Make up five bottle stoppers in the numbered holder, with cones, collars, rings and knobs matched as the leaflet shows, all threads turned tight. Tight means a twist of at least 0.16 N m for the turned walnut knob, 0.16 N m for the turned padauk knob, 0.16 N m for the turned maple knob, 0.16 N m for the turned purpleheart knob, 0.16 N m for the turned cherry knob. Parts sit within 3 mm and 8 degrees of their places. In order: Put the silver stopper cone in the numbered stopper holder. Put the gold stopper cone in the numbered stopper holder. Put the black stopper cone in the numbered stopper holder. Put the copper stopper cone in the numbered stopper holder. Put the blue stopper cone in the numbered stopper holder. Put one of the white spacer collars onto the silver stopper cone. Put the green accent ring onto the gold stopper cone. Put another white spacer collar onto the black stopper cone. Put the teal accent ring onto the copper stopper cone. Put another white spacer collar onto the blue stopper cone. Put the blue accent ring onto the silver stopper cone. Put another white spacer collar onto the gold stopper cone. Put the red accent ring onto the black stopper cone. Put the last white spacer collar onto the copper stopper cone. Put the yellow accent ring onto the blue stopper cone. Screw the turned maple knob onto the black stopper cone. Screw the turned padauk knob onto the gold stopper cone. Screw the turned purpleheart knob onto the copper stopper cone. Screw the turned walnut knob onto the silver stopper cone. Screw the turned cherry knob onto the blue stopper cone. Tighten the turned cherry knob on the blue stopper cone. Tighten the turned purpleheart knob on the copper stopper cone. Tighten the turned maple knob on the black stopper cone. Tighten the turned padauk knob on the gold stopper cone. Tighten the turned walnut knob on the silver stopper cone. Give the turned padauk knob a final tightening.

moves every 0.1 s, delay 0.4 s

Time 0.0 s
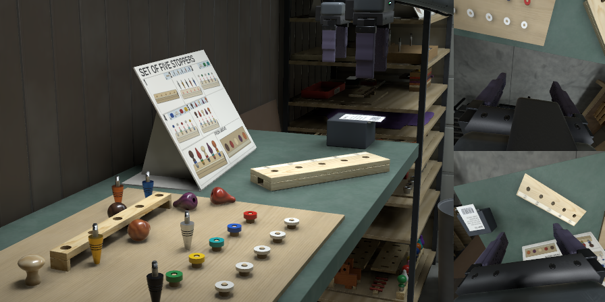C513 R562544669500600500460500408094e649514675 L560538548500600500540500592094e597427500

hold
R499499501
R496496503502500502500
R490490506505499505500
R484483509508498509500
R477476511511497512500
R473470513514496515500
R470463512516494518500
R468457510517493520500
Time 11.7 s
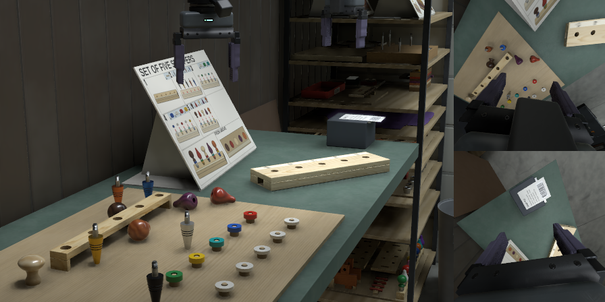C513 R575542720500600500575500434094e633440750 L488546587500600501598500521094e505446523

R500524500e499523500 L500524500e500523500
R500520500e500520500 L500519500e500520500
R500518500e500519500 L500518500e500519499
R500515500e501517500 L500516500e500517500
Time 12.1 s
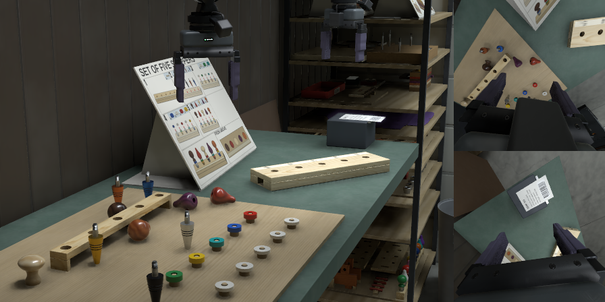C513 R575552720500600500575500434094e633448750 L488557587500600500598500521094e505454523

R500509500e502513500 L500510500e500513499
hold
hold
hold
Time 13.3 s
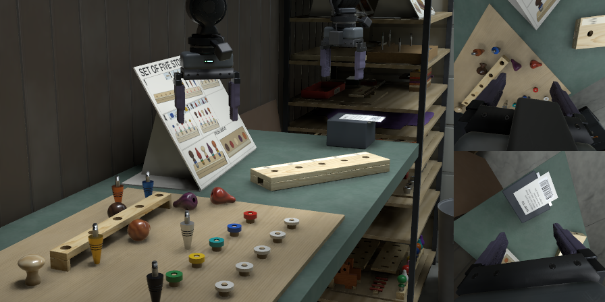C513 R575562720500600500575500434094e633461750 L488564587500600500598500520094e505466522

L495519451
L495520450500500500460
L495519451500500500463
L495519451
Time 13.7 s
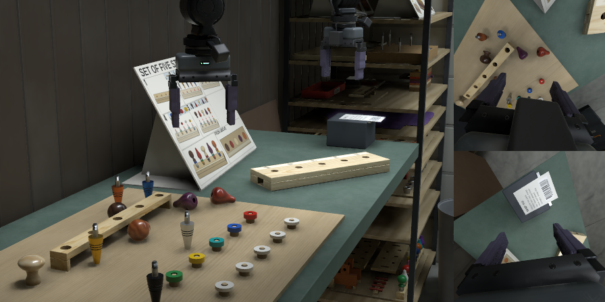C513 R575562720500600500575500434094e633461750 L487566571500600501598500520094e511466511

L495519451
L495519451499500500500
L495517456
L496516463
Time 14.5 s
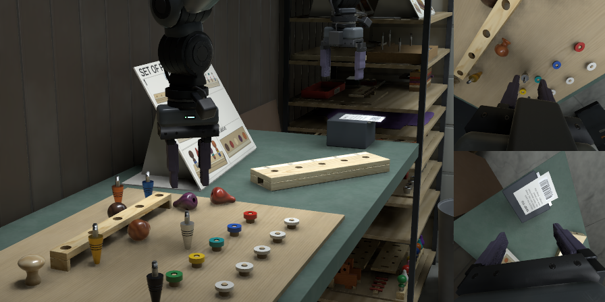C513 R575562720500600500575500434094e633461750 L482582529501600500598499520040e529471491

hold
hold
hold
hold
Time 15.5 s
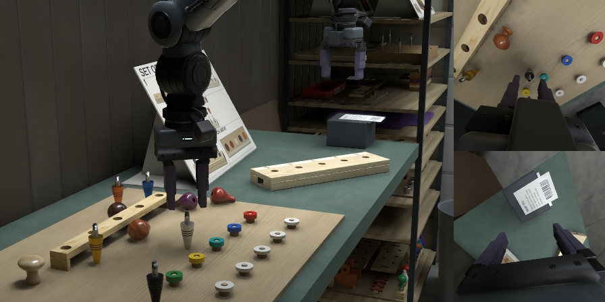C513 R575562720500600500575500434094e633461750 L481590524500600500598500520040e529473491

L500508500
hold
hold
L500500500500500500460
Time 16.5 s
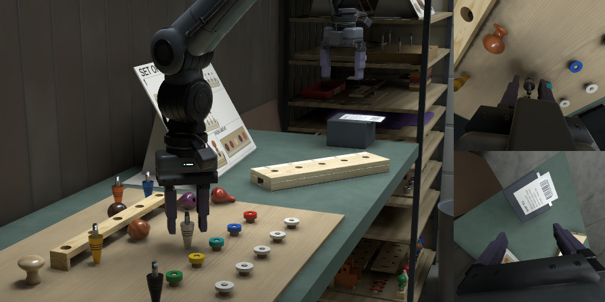C513 R575562720500600500575500434094e633461750 L481599524499600500598501520040e525477494

hold
hold
hold
hold
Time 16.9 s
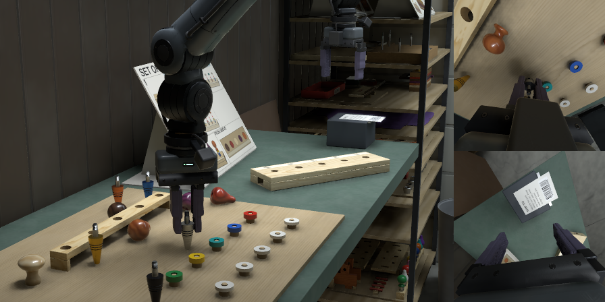C513 R575562720500600500575500434094e633461750 L481599524499600500598501520022e525477494

L501490500
L502480503
L509476513
L518479525500501500500
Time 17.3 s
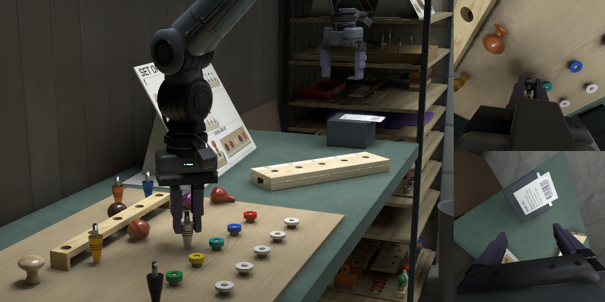C513 R575562720500600500575500434094e633461750 L481599524499600500598501520022e525477494

L526487535500502500500
L530495542500502499500
L533499545500502499500e487501511
L532499544501503500500e485500514
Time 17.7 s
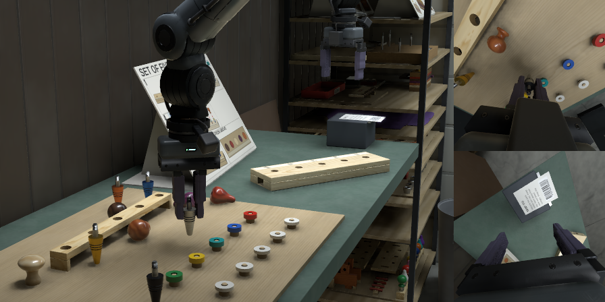C513 R575562720500600500575500434094e633461750 L483592527499600500598501520022e528474491

L532498543
L533499544500502499500
L533499544500503499500
L531498544
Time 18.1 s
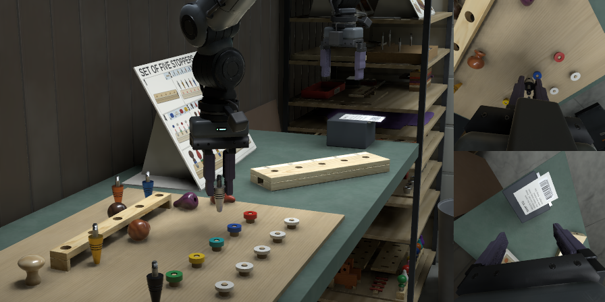C513 R575562720500600500575500434094e633461750 L496589544500600500598501517022e526474493

L532499543500502500500
L532499545500502500500e475511545
L533499544500502499500e476510549
L532498543500503500500e480512552
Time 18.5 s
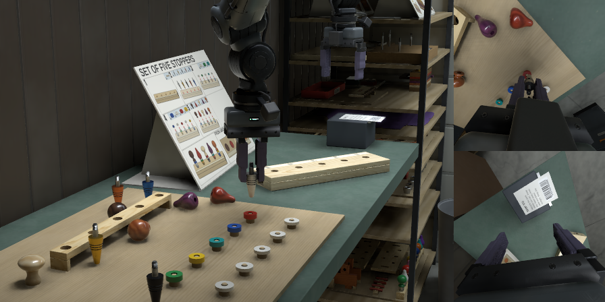C513 R575562720500600500575500434094e633461750 L511588564500600500599500514022e518477503

L532498543500503500500e484513557
L532499544e487512559
L532499544500502499500
L532498544500503500500
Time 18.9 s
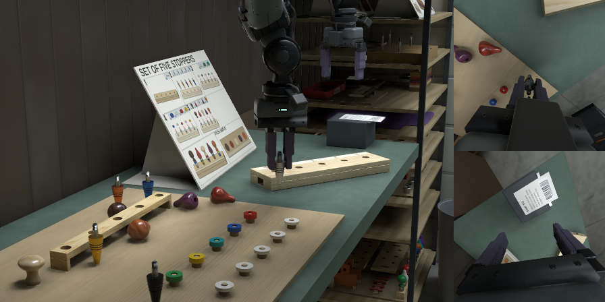C513 R575562720500600500575500434094e633461750 L525587583500600500599500511022e507482521

L532498544e502510563
L532499544500502500500e506499568
L532499544e511498566
L532498544501502500500e516496562
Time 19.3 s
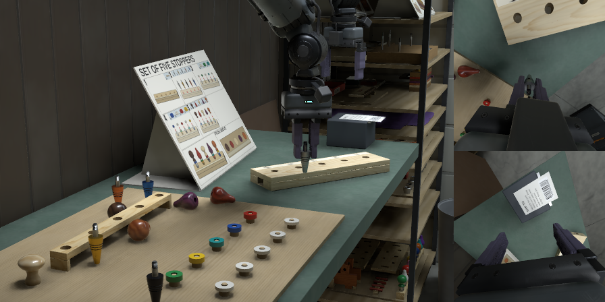C513 R575562720500600500575500434094e633461750 L540587602500600500600500507022e502487547

L533498543501503500500e520492560
L532498543500503500500e524496554
L532498544
L532498543500502500500
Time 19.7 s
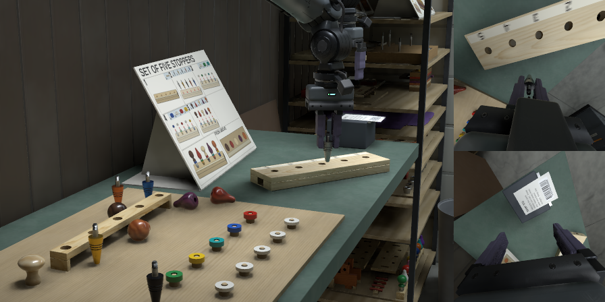C513 R575562720500600500575500434094e633461750 L554586622499600500600501504022e505489577

L529499540
L524500534501502500500
L517505523
L509509512
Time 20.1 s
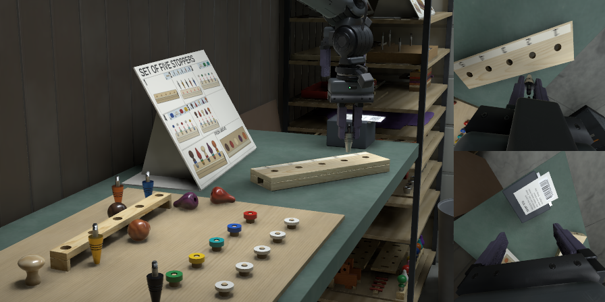C513 R575562720500600500575500434094e633461750 L569586641499600500600501501022e515488601

L503507504500500500500
L500502501
hold
hold
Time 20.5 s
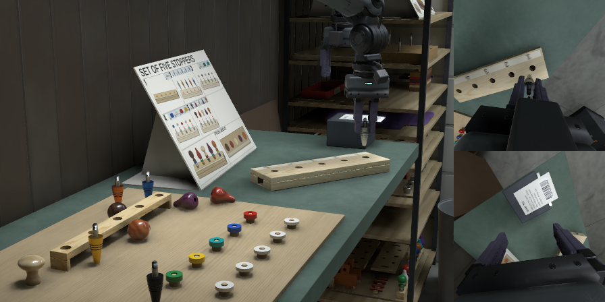C513 R575562720500600500575500434094e633461750 L580586656500600500600500498022e527491614

L500508500
L501517501e505506502
L501522501
L500521501
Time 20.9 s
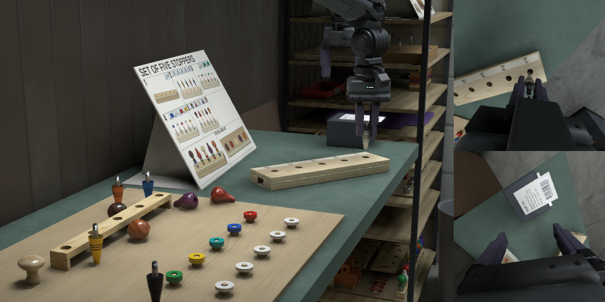C513 R575562720500600500575500434094e633461750 L580588657500600500600500498022e528492614

L500517500
L500512500
L500507500
L500502500500500500500
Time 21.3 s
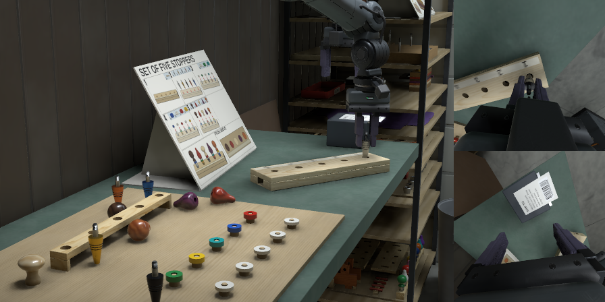C513 R575562720500600500575500434094e633461750 L581596658500600500600500498022e530495615

hold
hold
L499501500500500500512
hold
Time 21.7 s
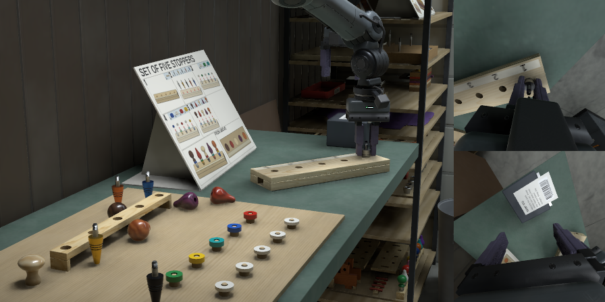C513 R575562720500600500575500434094e633461750 L581600658500600500600500498022e531498614

hold
hold
hold
hold
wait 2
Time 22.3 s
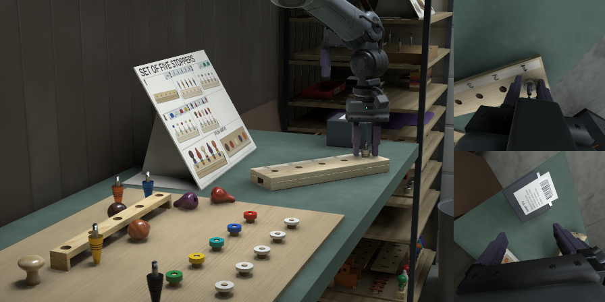C513 R575562720500600500575500434094e633461750 L581600658500600500600500498034e531498614

L500491500
L500480499
L496469496
L491464490500499500506e482477493
L480471478500495500500e474479482
L471482468499492500500e469474475
L466491462499490500500e469477469
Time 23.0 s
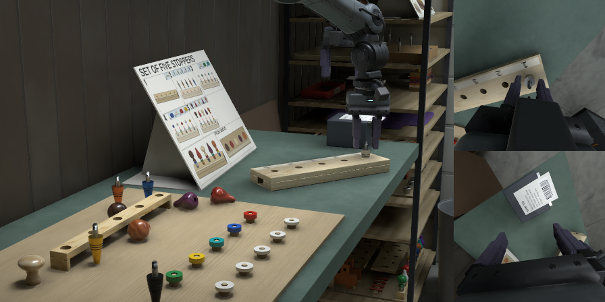C513 R575562720500600500575500434094e633461750 L580594657500600500600500498034e530496614

L465497461500490500500
L466500460500491499500
L465501460499491499500
L465501461499491500500
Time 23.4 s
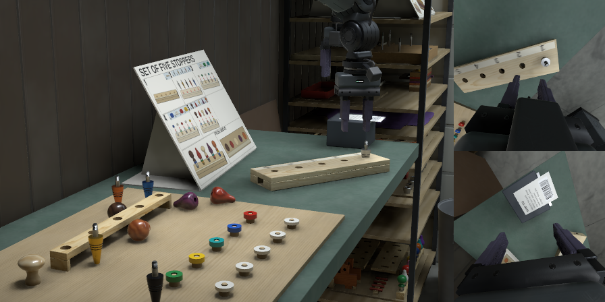C513 R575562720500600500575500434094e634461750 L570583646500600500600500506040e519486607

L465500461500491500500
L465500461500491500500
L465500460500491500500
L466500461500491500500
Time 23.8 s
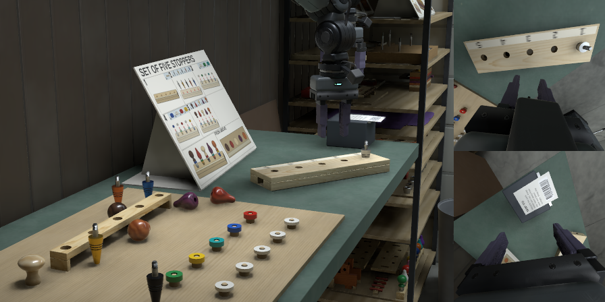C513 R575562720500600500575500434094e634461750 L555583629500600500598500521040e507482587

L465501461499491500500
L465501461500491500500
L465500461500491501500e506488447
L465500460500491501500
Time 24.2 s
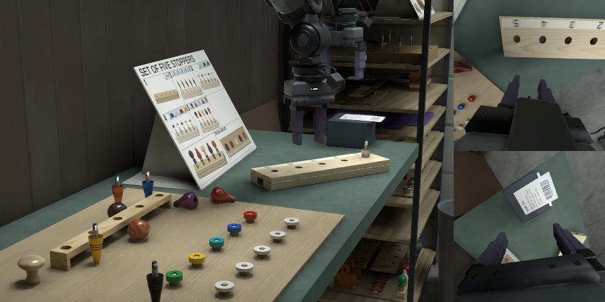C513 R575562720500600500575500434094e634461750 L539583611500600500594499534040e500479562

L465500461500491500500
L466500460500491500500
L465500461500491500500
L465500461499491500500e516492466
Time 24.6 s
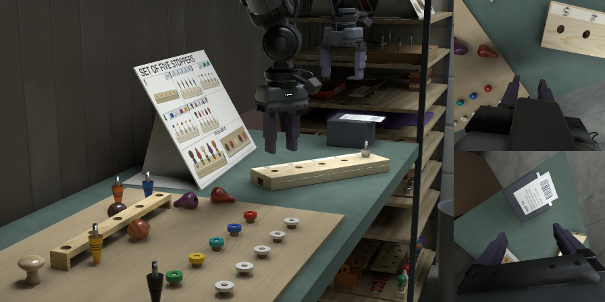C513 R575562720500600500575500434094e634461750 L523583594500600500588500547040e501476538

L465500461499491500500e516494471
L464500462500491500500e517497472
L465500461500491500500
L465500461500491501500
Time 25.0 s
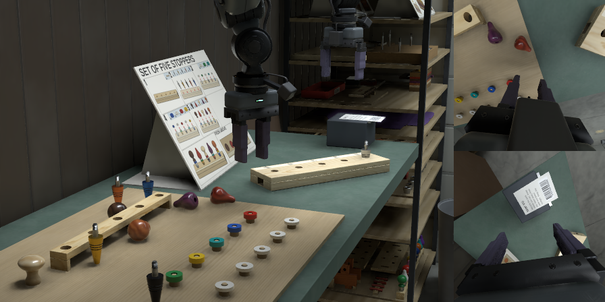C513 R575562720500600500575500434094e634461750 L508583577500600500581500559040e508473517

L465500461500491501500
L465500460500491500500
L465500461499491500500
L466500462499491500500
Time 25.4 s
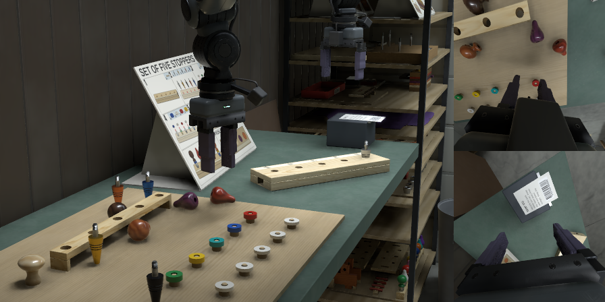C513 R575562720500600500575500434094e634461750 L492583559500600500572500570040e515471505

L465500461500491500500e499498501
L465500460500491501500e497499503
L465499461500491501500e494501506
L465500462500491500500
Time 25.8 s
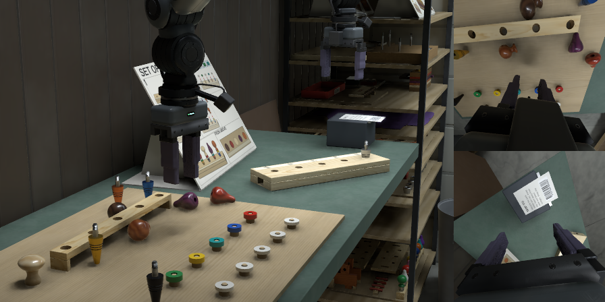C513 R575562720500600500575500434094e634461750 L476583542500600500561500579040e519471500

L465500462500491500500
L469501465499491501500
L474503471499493501500
L483508482500496500500
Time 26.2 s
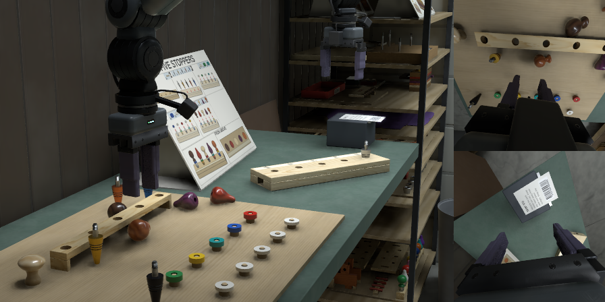C513 R575562720500600500575500434094e633461750 L461583524500600500550499587040e518471501

L492512492500498500500
L498509497
hold
hold
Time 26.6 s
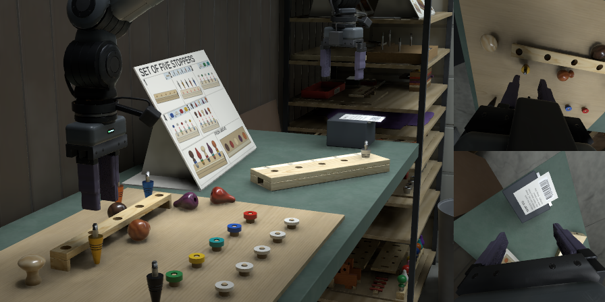C513 R575562720500600500575500434094e633461750 L448584510500600500539500592040e513475509

L500500500
L500502500
L500508500
L500515500
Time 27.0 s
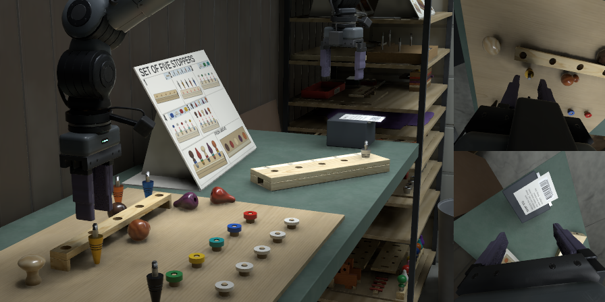C513 R575562720500600500575500434094e633461750 L447587509500600500538500592040e511478513

L500520501
L500521500499500501500
L500518500
L500515499
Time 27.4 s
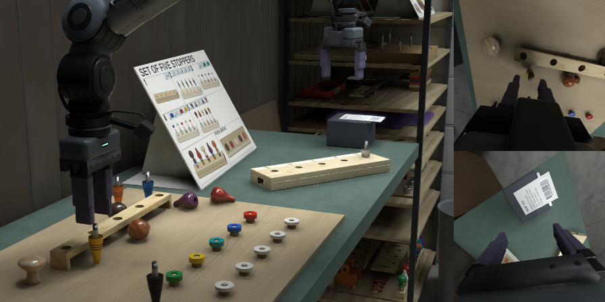C513 R575562720500600500575500434094e633461750 L447589509500600500538500592040e511479513

L499508500
L500503500
L500500499500500500500
L500500500500500500460
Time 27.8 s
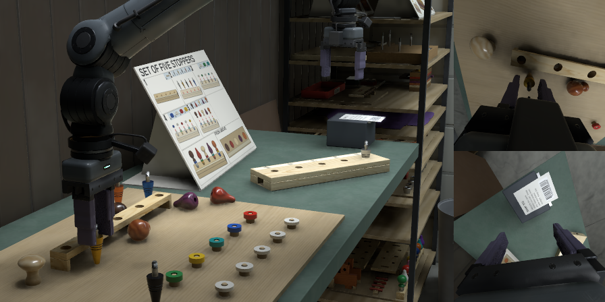C513 R575562720500600500575500434094e633461750 L447598509500600499538501592040e510485517

hold
hold
hold
hold
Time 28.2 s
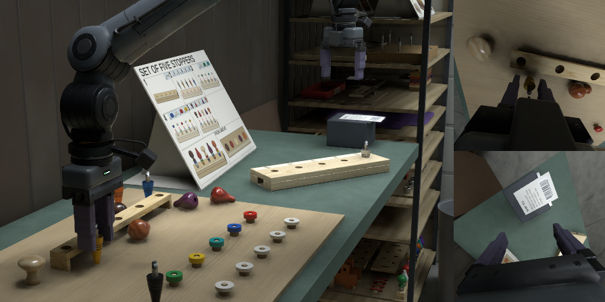C513 R575562720500600500575500434094e633461750 L447599509500600499538501592040e510487518

hold
hold
hold
L500490500
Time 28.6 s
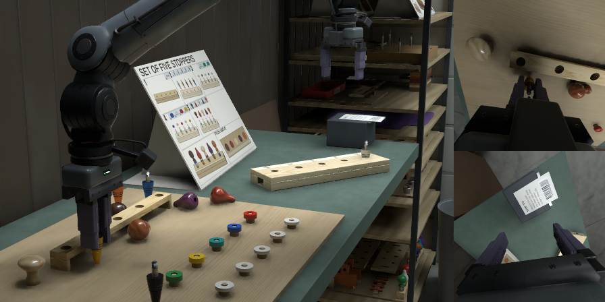C513 R575562720500600500575500434094e633461750 L446599509500600499538501592022e510487519

L502479501
L507471508500502500500
L515470518500504499500
L525480529500507499500
L532492538501509499500
L535499542501510499500
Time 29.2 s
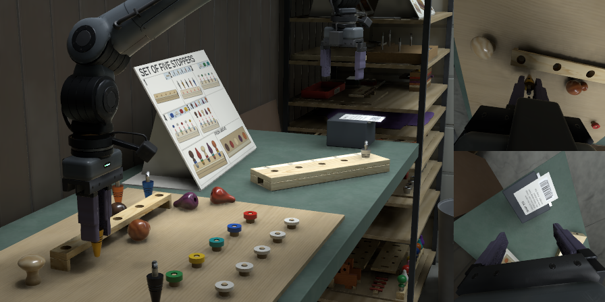C513 R575562720500600500575500434094e634461750 L447595509499600499538501592022e511483515

L534500542500510500500
L534500541500510500500e503496495
L535500540500509500500e500496499
L535500541500509499500
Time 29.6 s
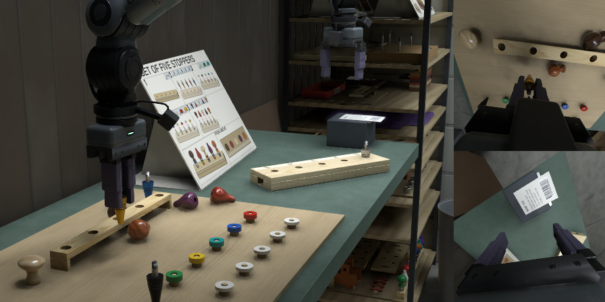C513 R575562720500600500575500434094e633461750 L457586521500600499547501588022e516475504

L535501541501510499500
L535500541501510500500
L535500541500510500500
L535500541500510499500e487502518
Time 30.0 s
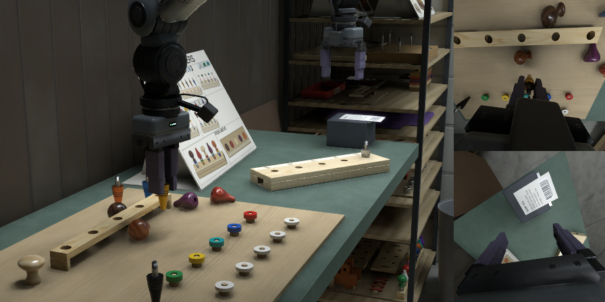C513 R575562720500600500575500434094e633461750 L472586539499600499560501580022e519473501

L534500541500509499500
L534500541500509500500
L535500541500510500500
L534500541500510500500e483505532
